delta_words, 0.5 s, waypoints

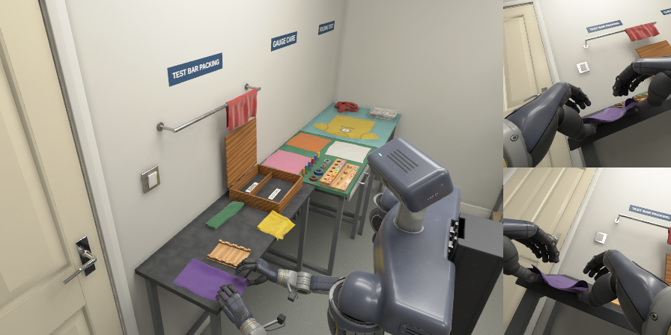R -28 998 959, -91 41 -1, -41 -88 23, 33, tips 15 24 124, 21 73 125, 4 73 125, -12 71 122, -28 73 109. L -68 998 875, -43 42 80, 40 88 -24, 35, tips 15 -24 124, 21 -73 125, 4 -74 125, -13 -70 122, -27 -72 109. Base. Camera 1831, 1 48 88, 100 -1 0

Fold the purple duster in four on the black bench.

R right 3 down 7 near 2 close 12t500504500i500493500m500491500r500493500l500493500 L right 3 down 6 near 2 tipaway 0 close 10t500497500i500506500m500508500r500507500l500507500 B500500500
